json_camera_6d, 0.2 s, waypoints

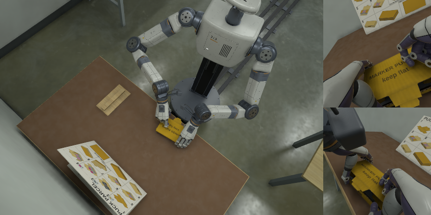R 44 73 1399, 27 45 85, -17 89 -42, 29, tips 16 17 107, 16 78 108, 6 43 74, -10 40 66, -21 39 60. L 114 159 1401, -22 30 93, 44 -82 37, 96, tips 16 5 123, 21 -113 118, 4 -111 121, -13 -113 118, -28 -110 98. Base. Camera 1360, 7 -38 -92
{"right": {"position": [0.044, 0.073, 1.399], "rotation": [0.948, 0.028, -0.316, -0.167, 0.892, -0.420], "gripper": 0.029, "thumb": [0.016, 0.017, 0.107], "index": [0.016, 0.078, 0.108], "middle": [0.006, 0.043, 0.074], "ring": [-0.010, 0.040, 0.066], "little": [-0.021, 0.039, 0.060]}, "left": {"position": [0.114, 0.159, 1.401], "rotation": [-0.872, -0.487, -0.052, 0.436, -0.821, 0.368], "gripper": 0.096, "thumb": [0.016, 0.005, 0.123], "index": [0.021, -0.113, 0.118], "middle": [0.004, -0.111, 0.121], "ring": [-0.013, -0.113, 0.118], "little": [-0.028, -0.110, 0.098]}, "base": [0.000, 0.000, 0.000]}

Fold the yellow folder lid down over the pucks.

{"right": {"position": [0.044, 0.073, 1.398], "rotation": [0.948, 0.028, -0.316, -0.167, 0.892, -0.420], "gripper": 0.028, "thumb": [0.016, 0.017, 0.107], "index": [0.015, 0.077, 0.107], "middle": [0.006, 0.043, 0.075], "ring": [-0.010, 0.040, 0.067], "little": [-0.022, 0.039, 0.060]}, "left": {"position": [0.115, 0.159, 1.403], "rotation": [-0.873, -0.485, -0.051, 0.436, -0.824, 0.362], "gripper": 0.085, "thumb": [0.015, -0.015, 0.125], "index": [0.021, -0.096, 0.124], "middle": [0.004, -0.097, 0.125], "ring": [-0.013, -0.110, 0.118], "little": [-0.028, -0.107, 0.100]}, "base": [0.000, 0.000, 0.000]}
